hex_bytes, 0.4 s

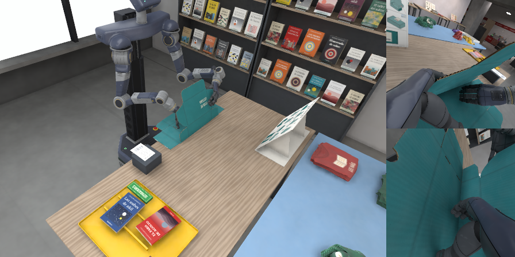R 23 1073 1248, 27 84 -47, 88 -2 47, 80, tips 13 0 124, 17 96 125, 4 94 125, -12 97 122, -28 97 106. L 146 954 1399, -75 47 -45, -51 2 86, 96, tips 15 12 123, 21 -107 124, 4 -108 125, -13 -108 121, -28 -104 102. Base. Camera 1088, 5 66 75, 100 -7 0

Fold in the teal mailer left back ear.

8008008008008008002AE7FE7ED7FC8008008008008008008008008008008008007D88BC83278C74E82B0008008008007FF8117FD80080080080080F806800800800800800800
